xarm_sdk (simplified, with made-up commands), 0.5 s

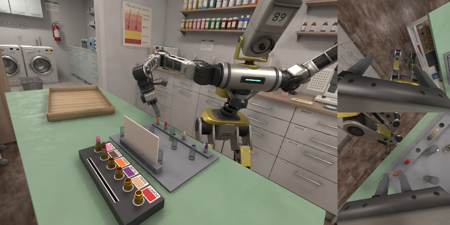R 110 -433 82, -4 42 -91, 100 9 0, 27. L 337 222 305, 0 0 -100, 0 -100 0, 110. Base. Camera 884 -457 398, -92 9 -37, 6 99 9
right.set_servo_cartesian([109.6, -432.8, 81.6, 180.0, -25.0, 95.3])
right.set_gripper_position(210)
left.set_servo_cartesian([337.2, 222.2, 304.7, 180.0, 0.0, 0.1])
left.set_gripper_position(850)
base.move(0.0, 0.0, 0.0)

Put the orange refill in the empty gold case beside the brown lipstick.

right.set_servo_cartesian([110.8, -431.9, 54.7, 180.0, -24.9, 95.3])
base.move(0.0, 0.1, 0.0)
